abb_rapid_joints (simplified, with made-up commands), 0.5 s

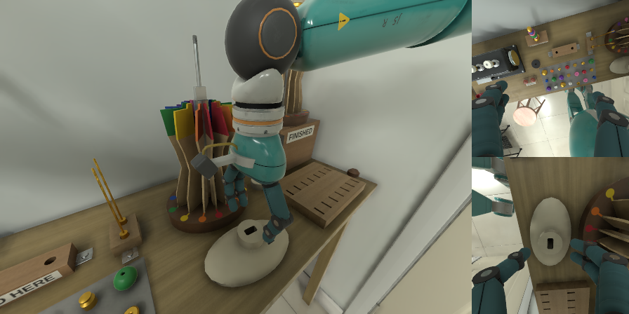R joints 83 53 -82 120 -101 78 -109, 363 -115 850, 0 0 -100, 97 25 -1, 61, tips 0 -40 146, 12 39 146, -12 39 147. L joints 93 97 -54 121 -64 102 -39, 340 322 1127, 1 0 -100, 0 -100 0, 126, tips 0 75 145, 12 -74 147, -12 -74 147. Torso joints 473. Base. Head -19 27. Camera 194 -30 1054, 84 -29 -45, -32 -95 0
T_ROB_R: MoveAbsJ [83.3,52.7,-81.9,119.8,-101.5,78.5,-108.6], v10, fine, tool0;
T_ROB_R: g_MoveTo 61.3;
T_ROB_R: Set_thumb [0.0,-39.6,145.7];
T_ROB_R: Set_index [11.5,38.7,146.3];
T_ROB_R: Set_middle [-11.5,38.8,146.5];
T_ROB_L: MoveAbsJ [93.5,97.3,-54.0,120.9,-63.6,102.0,-39.1], v10, fine, tool0;
T_ROB_L: g_MoveTo 126.1;
T_ROB_L: Set_thumb [0.0,75.1,145.4];
T_ROB_L: Set_index [11.5,-74.1,146.5];
T_ROB_L: Set_middle [-11.5,-74.1,146.5];
Set_torso [473.1];
Set_base [0.0,0.0,0.0];
Set_head [-18.9,27.0];

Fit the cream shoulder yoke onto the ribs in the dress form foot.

T_ROB_R: MoveAbsJ [80.2,50.9,-83.9,117.6,-105.8,76.3,-108.3], v80, fine, tool0;
T_ROB_R: g_MoveTo 61.9;
T_ROB_R: Set_thumb [0.0,-39.9,145.7];
T_ROB_R: Set_index [11.5,39.3,146.3];
T_ROB_R: Set_middle [-11.5,39.0,146.5];
Set_base [0.0,-0.1,0.0];
Set_head [-18.8,26.9];
